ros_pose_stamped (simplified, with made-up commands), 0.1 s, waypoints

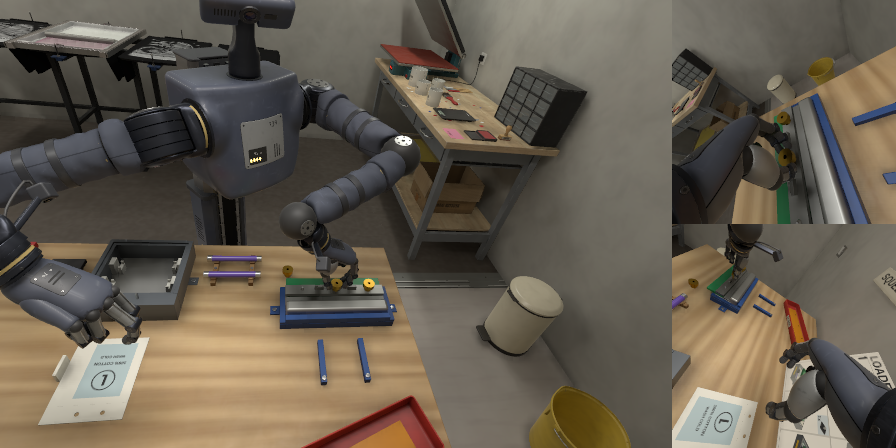R 327 -464 200, 0 0 -100, 80 60 1, 62, tips 15 8 125, 24 86 125, 6 86 125, -10 40 66, -22 39 60. L 433 -37 68, 0 0 -100, -44 -90 0, 21, tips 16 -29 124, 23 -65 125, 6 -66 125, -10 -40 64, -21 -39 58. Base. Camera 733 -495 670, -46 64 -61, 74 66 13
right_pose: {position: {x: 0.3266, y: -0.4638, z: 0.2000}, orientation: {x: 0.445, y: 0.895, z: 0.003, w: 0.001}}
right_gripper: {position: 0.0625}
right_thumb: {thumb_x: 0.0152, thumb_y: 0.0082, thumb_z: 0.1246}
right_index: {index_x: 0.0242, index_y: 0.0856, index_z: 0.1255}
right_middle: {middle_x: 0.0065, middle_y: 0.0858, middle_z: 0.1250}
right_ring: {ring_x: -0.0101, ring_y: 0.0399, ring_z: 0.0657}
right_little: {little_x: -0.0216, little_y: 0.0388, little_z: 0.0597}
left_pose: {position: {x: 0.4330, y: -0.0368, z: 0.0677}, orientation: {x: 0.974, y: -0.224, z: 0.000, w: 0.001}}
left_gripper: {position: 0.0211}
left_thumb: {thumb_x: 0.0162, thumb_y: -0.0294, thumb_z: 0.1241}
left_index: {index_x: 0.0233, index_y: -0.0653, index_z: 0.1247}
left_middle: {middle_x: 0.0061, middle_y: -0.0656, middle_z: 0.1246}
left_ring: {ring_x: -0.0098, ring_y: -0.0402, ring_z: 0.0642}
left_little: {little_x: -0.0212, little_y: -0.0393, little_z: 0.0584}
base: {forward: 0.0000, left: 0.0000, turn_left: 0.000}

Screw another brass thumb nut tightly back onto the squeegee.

right_pose: {position: {x: 0.3267, y: -0.4632, z: 0.2000}, orientation: {x: 0.448, y: 0.894, z: -0.001, w: 0.001}}
right_gripper: {position: 0.0638}
right_thumb: {thumb_x: 0.0152, thumb_y: 0.0085, thumb_z: 0.1246}
right_index: {index_x: 0.0241, index_y: 0.0857, index_z: 0.1255}
right_middle: {middle_x: 0.0065, middle_y: 0.0860, middle_z: 0.1250}
right_ring: {ring_x: -0.0104, ring_y: 0.0400, ring_z: 0.0654}
right_little: {little_x: -0.0213, little_y: 0.0388, little_z: 0.0598}
left_pose: {position: {x: 0.4330, y: -0.0348, z: 0.0673}, orientation: {x: 0.893, y: -0.451, z: 0.000, w: 0.001}}
left_gripper: {position: 0.0052}
left_thumb: {thumb_x: 0.0161, thumb_y: -0.0410, thumb_z: 0.1207}
left_index: {index_x: 0.0231, index_y: -0.0605, index_z: 0.1239}
left_middle: {middle_x: 0.0063, middle_y: -0.0602, middle_z: 0.1230}
left_ring: {ring_x: -0.0098, ring_y: -0.0402, ring_z: 0.0613}
left_little: {little_x: -0.0204, little_y: -0.0393, little_z: 0.0560}
base: {forward: 0.0005, left: 0.0000, turn_left: 0.000}
